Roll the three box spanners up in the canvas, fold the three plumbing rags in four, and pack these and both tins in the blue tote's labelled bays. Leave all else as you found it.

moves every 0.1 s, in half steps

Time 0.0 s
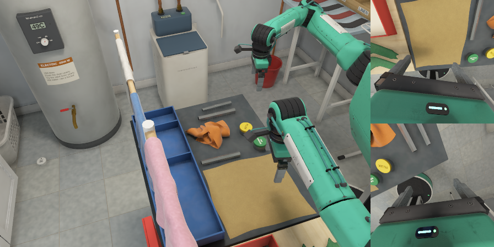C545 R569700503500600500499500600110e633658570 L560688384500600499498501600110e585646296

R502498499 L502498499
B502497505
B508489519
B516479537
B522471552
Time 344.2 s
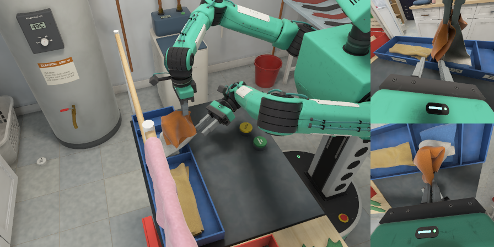C545 R494684441503600491472509595004e523632533 L505705435425533443450528582038e558637389

L492504486500500500497
L490502485
L490500485e502496493
L490498485
L492496486500500503497
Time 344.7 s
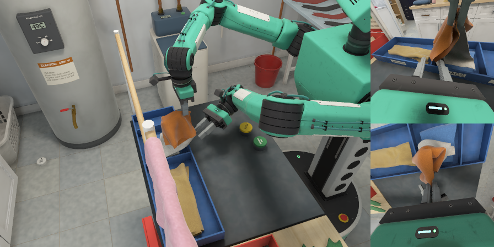C545 R494684441503600491472509595004e523631533 L502705431425533443450528582032e559637387

L496498488
L498498491500500500500
hold
hold
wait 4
L503500500
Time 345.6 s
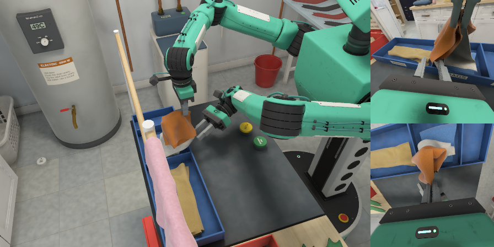C545 R494684441503600491472509595004e523632533 L501705430425533443450528582032e559637385

L504502502500500500503
L505506503
L505508503
L504508505
L505508506
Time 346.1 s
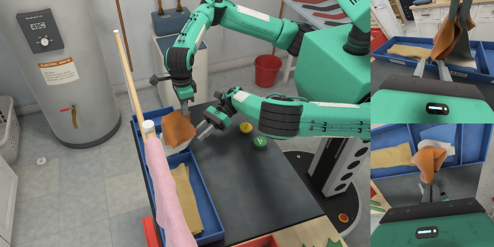C545 R494684441503600492472509595004e523632533 L502707431425533443450528582035e558638386

L505506503
L504504502
hold
hold
hold
L506496501
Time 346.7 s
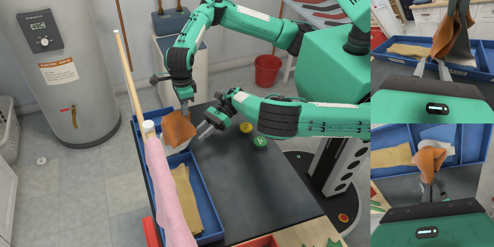C545 R494684441503600491472509595004e523632533 L502708432425533443450528582035e558639387

L508496504500500500503
L512494508
L516494513
L520492515
L518492513e500496513
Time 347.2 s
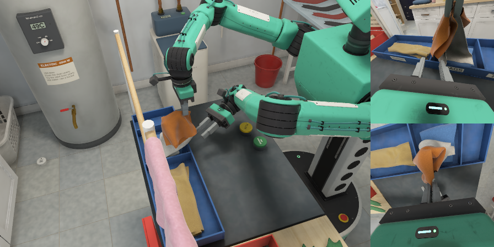C545 R494684441503600492472509595004e523632533 L506707435425533443450528582038e557639389

L515494509
L509496505
hold
L503498500
hold
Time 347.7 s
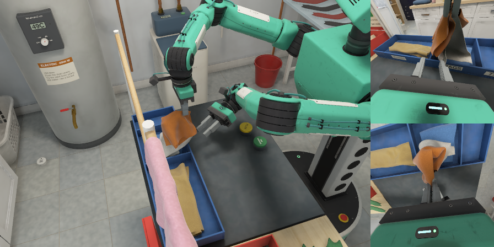C545 R494684441503600491472509595004e523632533 L507707436425533443450528582038e558638390

hold
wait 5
L500498497
L499498496
L495500494
L492502491
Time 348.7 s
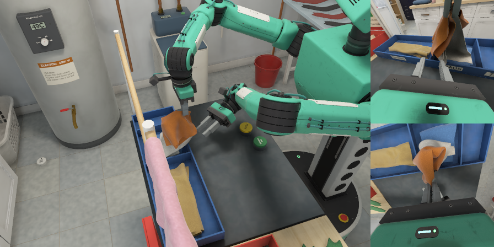C545 R494684441503600491472509595004e523632533 L506707436425533443450528582038e558639390

L491502489
L490502490
L490502490
L491502489500500500497
L491498489
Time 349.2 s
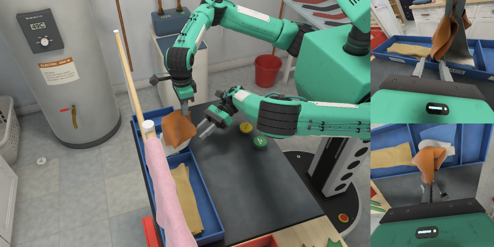C545 R494684441503600491472509595004e523632533 L503708433425533443450528582036e558639388

L491494489
L491492492
L491494492501500502497
L494494492
L498496494500500500500
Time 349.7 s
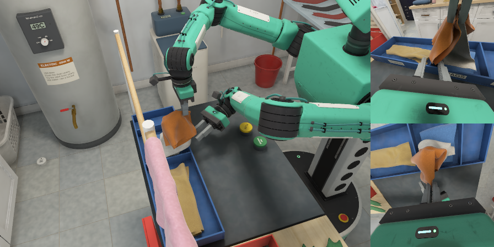C545 R494684441503600491472509595004e523632533 L500707431425533443450528582032e558639386

L500496497
hold
hold
hold
L502496499e500496503
L502494499500500500493
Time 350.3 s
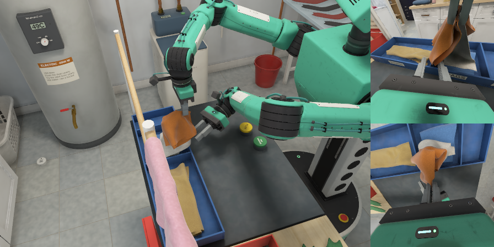C545 R494684441503600492472509595004e523632533 L500706431425533443450528582032e558638386

L500492500
L500492500500500500495
L500490500
L500492500
hold
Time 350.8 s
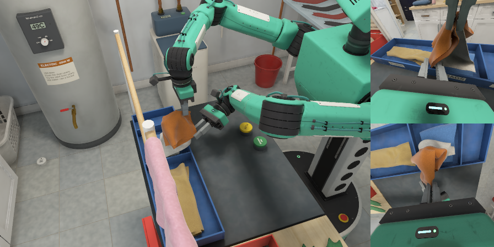C545 R494684441503600491472509595004e523632533 L499705431425533443450528582020e559637386

hold
L504498499500500500494
hold
L502496499
hold
